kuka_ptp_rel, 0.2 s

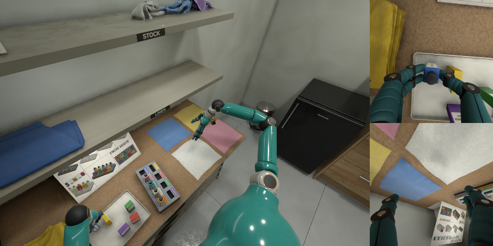R joints 141 91 -92 95 -61 67 71, 600 -252 158, 33 41 -85, -79 62 0, 126, tips 0 -75 146, 12 74 147, -12 74 147. L joints 127 106 -88 99 -81 81 -59, 530 462 66, 20 4 -98, 17 -98 0, 23, tips 0 20 145, 12 -19 147, -12 -20 147. Torso joints 293. Base. Camera 114 325 949, 50 -51 -70, -68 -74 5

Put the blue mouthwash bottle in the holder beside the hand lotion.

L: GRIP(8.5)
L: SET_index({index_x 0.0, index_y 1.4, index_z 0.4})
